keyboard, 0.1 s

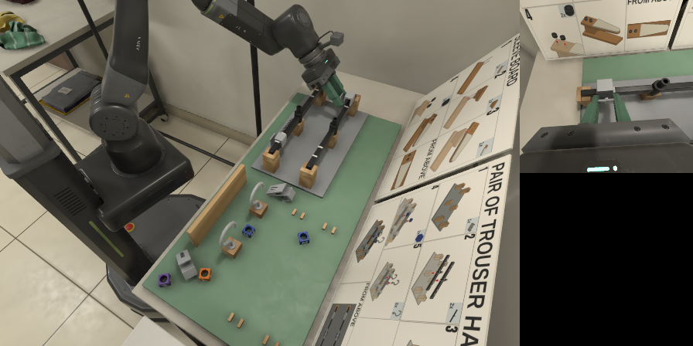R 192 535 677, 58 75 -33, -50 0 -86, 25. Base. Camera 630, -4 78 62, 100 5 0

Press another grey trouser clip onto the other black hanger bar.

> a1 f3 x25
